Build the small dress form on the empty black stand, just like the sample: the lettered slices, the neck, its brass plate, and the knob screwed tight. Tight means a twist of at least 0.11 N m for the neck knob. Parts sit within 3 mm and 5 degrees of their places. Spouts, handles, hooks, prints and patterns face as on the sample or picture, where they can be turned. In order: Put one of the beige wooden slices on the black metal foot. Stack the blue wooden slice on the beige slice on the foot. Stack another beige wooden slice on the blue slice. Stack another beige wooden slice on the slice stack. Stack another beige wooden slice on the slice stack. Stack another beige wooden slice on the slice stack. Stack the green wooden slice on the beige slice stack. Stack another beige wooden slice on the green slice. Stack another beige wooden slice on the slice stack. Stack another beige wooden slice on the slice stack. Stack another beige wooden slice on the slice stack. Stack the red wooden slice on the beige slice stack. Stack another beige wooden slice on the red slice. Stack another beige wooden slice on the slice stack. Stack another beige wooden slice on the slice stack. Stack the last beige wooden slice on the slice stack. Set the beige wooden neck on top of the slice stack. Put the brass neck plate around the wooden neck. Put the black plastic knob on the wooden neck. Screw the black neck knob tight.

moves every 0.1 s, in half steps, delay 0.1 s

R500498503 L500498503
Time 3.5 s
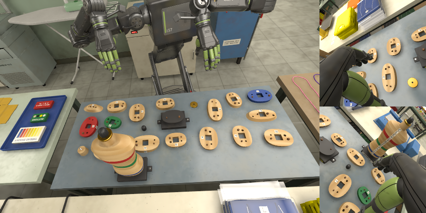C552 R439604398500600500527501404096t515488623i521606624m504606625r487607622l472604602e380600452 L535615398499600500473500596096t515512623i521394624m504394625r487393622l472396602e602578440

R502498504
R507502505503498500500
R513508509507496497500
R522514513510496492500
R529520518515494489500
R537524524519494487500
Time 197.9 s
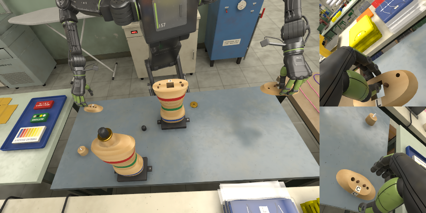C552 R376667400500600501482501402069t515504624i521588625m504589625r488590622l472591608e373568480 L610626360500598482500518598010t514467624i525443626m507442625r490459557l478459552e629563463

R500498500 L487380501t504477491m499510495r500499499
L466390500e492460501
L438406501
L408438502t505478492r500499499
L391468499500498500500
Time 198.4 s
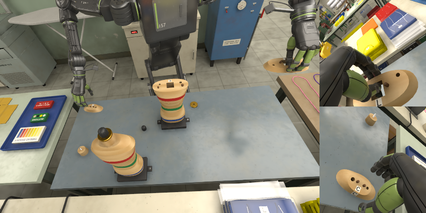C552 R376666400500600500482501402069t515504624i521588625m504589625r488590622l472591608e373568480 L597599360500598482500518598010t514467624i525443626m506442625r490458556l478459551e627553463

L382490498e475464448
L381500500m499509496e468462441
L380504501502498501500
L380506501502498501500
L381504500
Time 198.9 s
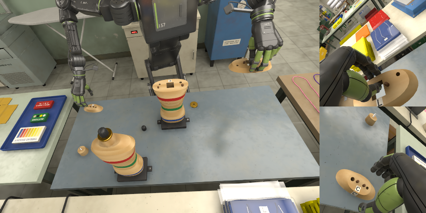C552 R376667400500600501482501402069t515504624i521588625m504589625r488590622l472591608e373568480 L564599360500598482499518598010t515467624i525443626m506442625r490457556l478459551e617544446

L381504500500500500500e436468424
L380504501e426466424
L381502503e418472426
L381502503e413480429
L381502503499498502500e405484434
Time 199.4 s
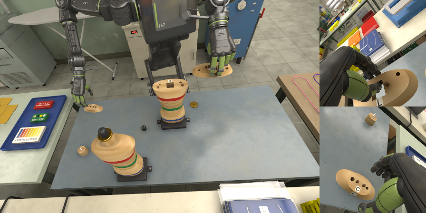C552 R376667400500600501482501402069t515504624i521588625m504589625r488590622l472591608e373568480 L530600360500598483499517598010t515467624i525443626m506442625r490457556l478459551e597537426

L384502502e400488440
L391502502e403494450
L417502503e422498465
L444500503
L474498502
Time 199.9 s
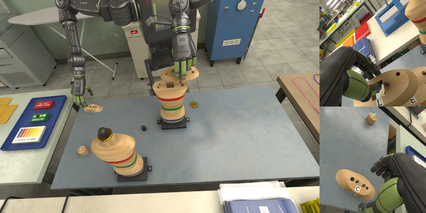C552 R376667400501600501482501402069t515504624i521588625m504589625r488590622l472591608e373568480 L504601360500598482498518598010t515467624i525443626m506442625r490457556l478459551e575535415

L496498502
hold
hold
hold
hold
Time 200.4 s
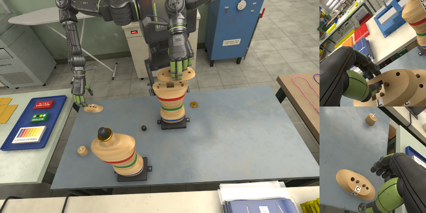C552 R376667400500600501482501402069t515504624i521588625m504589625r488590622l472591608e373568480 L504601360500598482498518598010t515467624i525443626m506442625r490457556l478459551e574535414

Li496514494
R503498500 L504498501
hold
hold
Lt504477491i497515494
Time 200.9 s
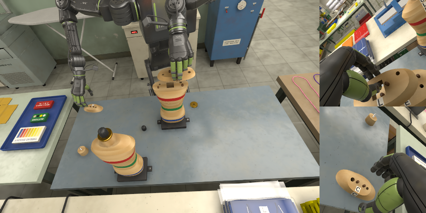C552 R376667400500600501482501402069t515504624i521588625m504589625r488590622l472591608e373568480 L504601360500598482498518598010t515467624i524443626m506442625r490457556l478459551e574535414

hold
Ri500501500
Rt500496501i501505501m500502501r500493499l500498501
Rt500490500i502508501m501508501r500475491l502481502
Rt500486499i502513499m502513500r501456470l506455490
Rt500488498i502509499m502514499r502462454l507450464
Ri501507498r502479457l504472452
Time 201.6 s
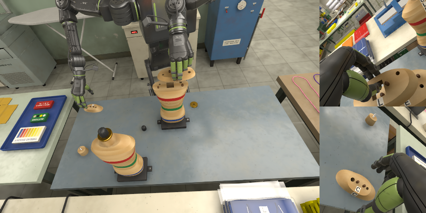C552 R376667400500600501482501402096t515490624i523602625m506602626r489545591l478545596e373568480 L504601360500598482498518598010t515467624i523443626m506442625r490457556l478459551e574535414

Ri501504499r501495476l500494465
Rl500502487
Ri500501500r500500498
Rr500500499l501500498
Rt500516501i500488501m500488500l500501497 L493504500500498500500
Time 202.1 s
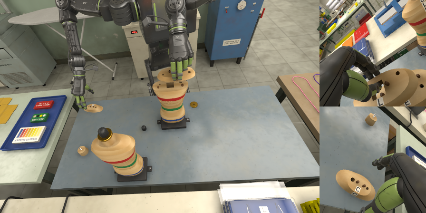C552 R376667400500600501482501402096t515488623i524606624m506606625r490540567l479538562e373568480 L504601360500598482498518598010t515467624i523443626m506442625r490457556l478459551e574535414

R502500501m500487500 L478516497500496500500
Rt500513500i500488500m500488500 L472528495500496500500
Ri500496500 L475536494
R502500501t500502500i500499500m500499500 L485534497
Ri500497500m500497500 L496522499
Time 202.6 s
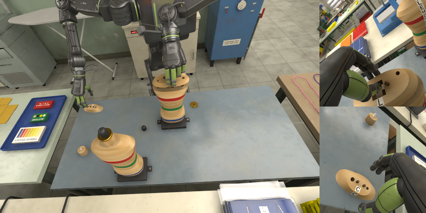C552 R376667400501600501482501402072t515505624i524592625m506592625r490540566l479539560e373568480 L497608359501598482496518598010t515467624i523443626m506442625r490457556l478459551e567540410

L503514502t503476491m500508497
R503498502 L502512504
R502500501 L500514503e490502498
L502516501
R502502501 L502518501t503478492
